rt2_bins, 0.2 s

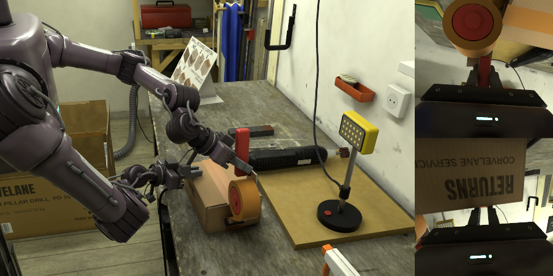R 498 111 116, 97 15 -21, -16 99 0, 15. L 569 -81 239, 78 -12 -62, 5 99 -14, 22. Base. Camera 192 -799 765, 31 82 -48, 94 -34 1

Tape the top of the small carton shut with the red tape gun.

0 128 128 128 128 128 128 220 128 131 130 128 128 128 253 128 128 128
